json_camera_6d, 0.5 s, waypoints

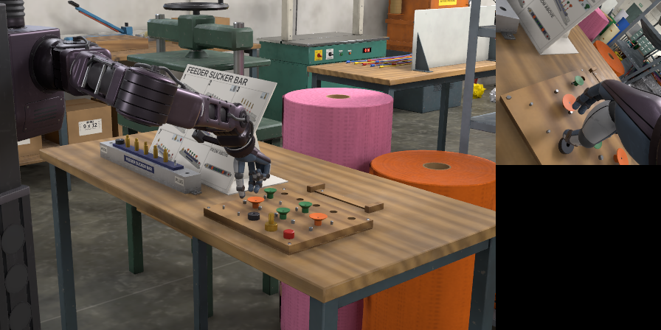R 0 54 1561, 0 96 27, 53 -23 82, 33, tips 12 16 104, 19 62 105, 6 62 105, -9 34 55, -18 32 50. Base. Camera 550, 0 -96 -27
{"arm": {"position": [0.000, 0.054, 1.561], "rotation": [-0.850, -0.148, 0.506, 0.527, -0.230, 0.818], "gripper": 0.033, "thumb": [0.012, 0.016, 0.104], "index": [0.019, 0.062, 0.105], "middle": [0.006, 0.062, 0.105], "ring": [-0.009, 0.034, 0.055], "little": [-0.018, 0.032, 0.050]}, "base": [0.000, 0.000, 0.000]}

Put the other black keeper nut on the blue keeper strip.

{"arm": {"position": [0.012, 0.081, 1.536], "rotation": [-0.851, -0.142, 0.506, 0.525, -0.227, 0.820], "gripper": 0.033, "thumb": [0.012, 0.017, 0.104], "index": [0.019, 0.062, 0.105], "middle": [0.005, 0.062, 0.105], "ring": [-0.009, 0.034, 0.055], "little": [-0.018, 0.033, 0.050]}, "base": [0.000, 0.000, 0.001]}
